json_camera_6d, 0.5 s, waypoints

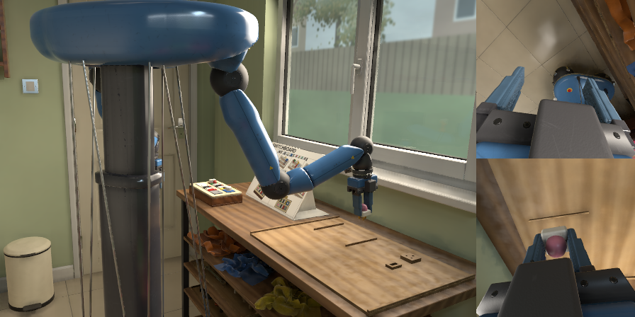R 431 179 1351, 9 97 21, -88 17 -45, 37. L -409 122 1853, -2 98 18, 94 8 -34, 94. Base. Camera 548, 2 -98 -18
{"right": {"position": [0.431, 0.179, 1.351], "rotation": [0.472, 0.143, -0.870, -0.877, 0.172, -0.448], "gripper": 0.037}, "left": {"position": [-0.409, 0.122, 1.853], "rotation": [0.346, -0.166, 0.923, 0.938, 0.084, -0.337], "gripper": 0.094}, "base": [0.000, 0.000, 0.000]}

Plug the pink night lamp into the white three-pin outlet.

{"right": {"position": [0.294, 0.151, 1.488], "rotation": [0.485, 0.197, -0.852, -0.867, 0.235, -0.439], "gripper": 0.000}, "left": {"position": [-0.410, 0.122, 1.853], "rotation": [0.346, -0.166, 0.923, 0.938, 0.084, -0.337], "gripper": 0.094}, "base": [0.000, 0.000, 0.000]}
